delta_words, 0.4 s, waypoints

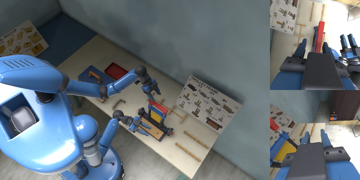R 72 1342 497, 88 27 -39, -40 0 -92, 39. L 125 1232 697, 45 82 -35, -62 1 -78, 58. Base. Camera 1593, -1 85 52, 100 1 0

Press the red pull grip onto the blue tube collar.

R left 2 up 16 near 36 cw 1 open 54 L right 12 up 40 away 76 tipaway 0 open 36 B500499500
